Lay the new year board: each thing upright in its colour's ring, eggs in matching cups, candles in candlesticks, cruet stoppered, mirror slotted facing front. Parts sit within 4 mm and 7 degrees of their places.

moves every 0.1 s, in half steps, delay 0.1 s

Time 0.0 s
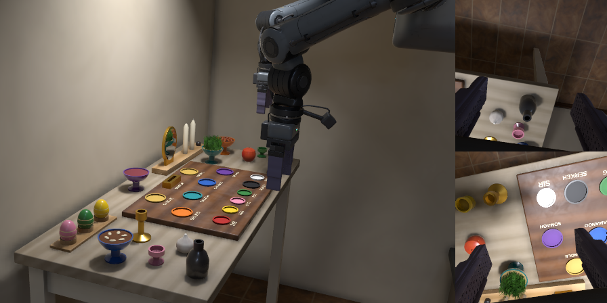C517 R539598679500600500469500405094e595499715 L535597502500600500469500405094e571492449

hold
B504501497
B514504489
B528507479
B541510470
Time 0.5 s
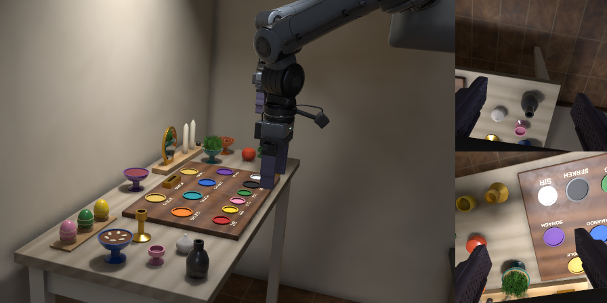C517 R537598682500600500466500406094e593499716 L526597506500600500466500406094e561492452

B550513463
B555514458
B557514457
B555513459
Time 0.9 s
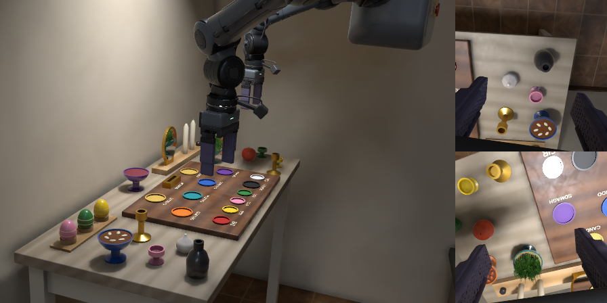C517 R525598696500600500454500411094e586499723 L493597522500600500454500411094e521492464

B549512463
B540510470
B527507479
B513503489
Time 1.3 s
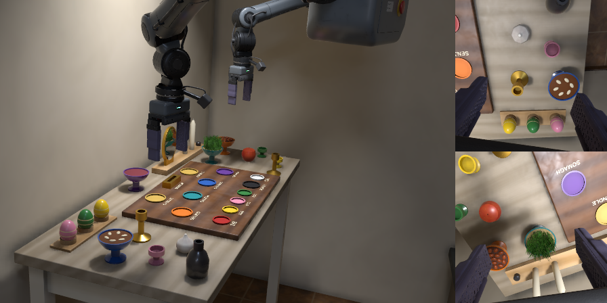C517 R517598708500600500446500416094e581499728 L469597537500600500446500416094e491492477

hold
hold
hold
hold
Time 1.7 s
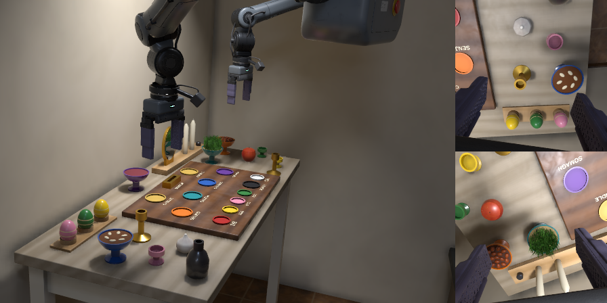C517 R518598708500600500446500416094e581499729 L469597538500600500446500416094e490492478

hold
E503499
E518493
E538485
E550480
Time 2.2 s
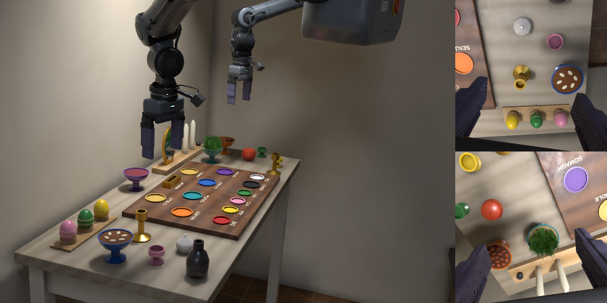C517 R518598708500600500446500416094e581499729 L468597538500600500446500416094e490492478

E541484
hold
hold
hold
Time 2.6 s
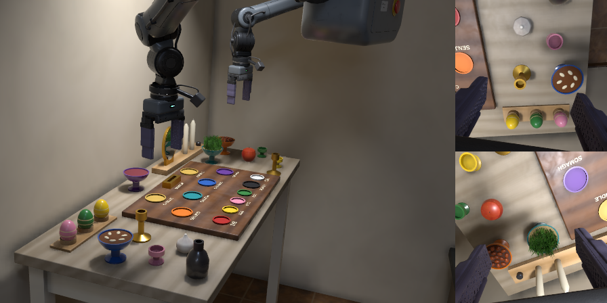C517 R518598708500600500446500416094e581499729 L468597538500600500446500416094e490492478

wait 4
L500500500500502500500
L497496499500506500500
L492492498500512500500
L488486495498520501500
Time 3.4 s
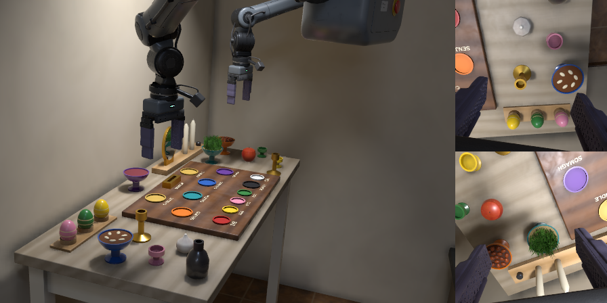C517 R518598708500600500446500416094e581499729 L468597538500600500443500418094e490492478

L485482495498530501500
L481478495498536501500
L479476492498542501500
L479472492498546501500
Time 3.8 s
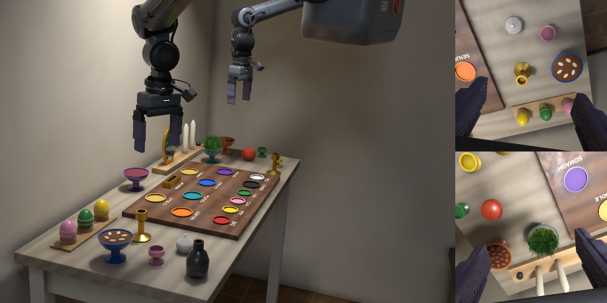C517 R518598708500600500446500416094e581499729 L464592537499600499425499434094e491490477

L479468492499550498500e505494497
L481468491499552498500
L481468491498552501500
L482468490500552500500
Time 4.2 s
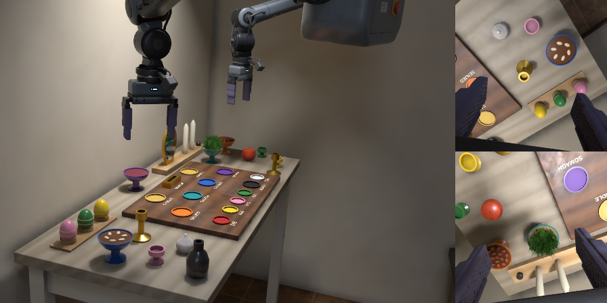C517 R518598708500600500446500416094e581499729 L460586535499600499406499467094e492488476

L483468491499552498500
L486470492499548498500
L490474494501544497500
L492476493502538499500e506500494
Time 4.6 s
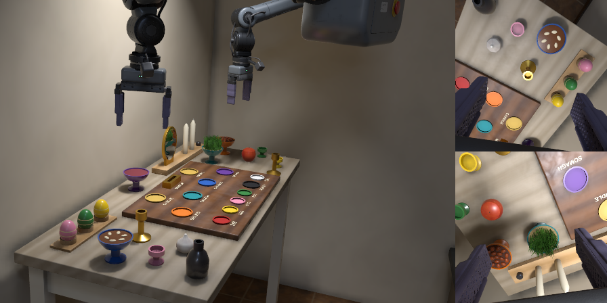C517 R518598708500600500446500416094e581499729 L456579533499600499400499505094e494486475

L494480497502532499500
L495486499500526500500
L496490498500520500500
L499494498
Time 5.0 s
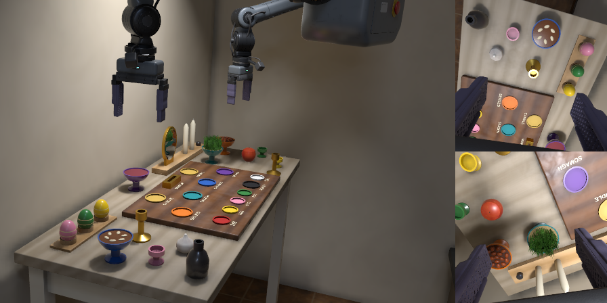C517 R518598708500600500446500416094e581499729 L455575532500600500404500528094e495486475

L500498500500504500500
hold
L500500500
hold
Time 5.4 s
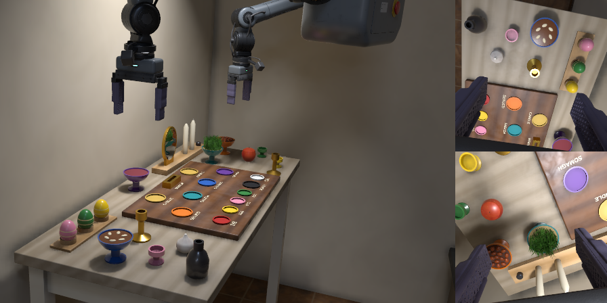C517 R518598708500600500446500416094e581499729 L455574532500600500405500531094e495486475

hold
hold
hold
L502500499
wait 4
R504498502500496500500
R511494507500490500500
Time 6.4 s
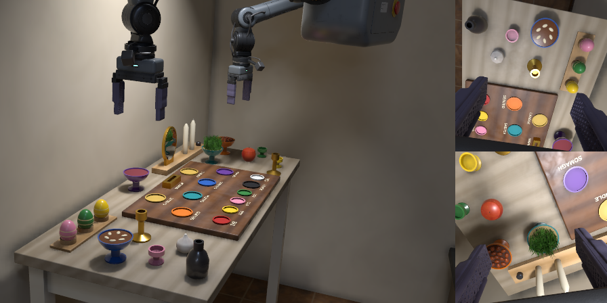C517 R518598708500600500446500416094e581499729 L455574532500600500405500531094e495486475

R520492514500484500500
R527488519500478500500
R536484523501470497500
R543480526501464497500e544492511
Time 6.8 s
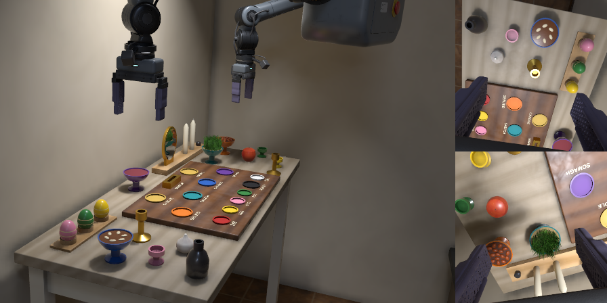C517 R523596711500600500458500409094e587497731 L455574532500600500405500531094e495486475

R548478527499458498500e551492512
R556478528499454498500e560488511
R560474527500450500500e566484510
R565474524499446498500e571488507
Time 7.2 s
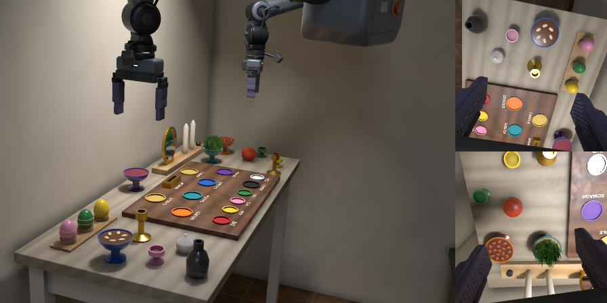C517 R534591717501600500491500400094e601494733 L455574532500600500405500531094e495486475

R569472522499442498500
R569472520499440498500
R571472514500440500500
R568474509500442500500
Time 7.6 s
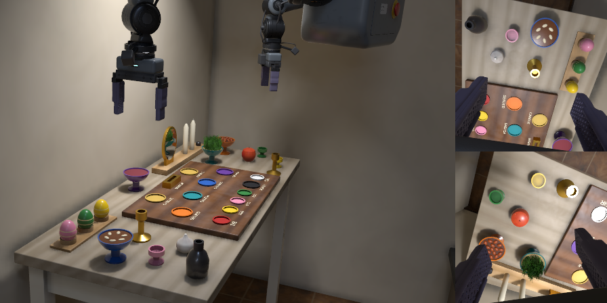C517 R549585722502600500535500406094e618492733 L455574532500600500405500531094e495487474

R566476506499442498500
R564478502497444499500
R560480500498448501500
R554484497500450500500
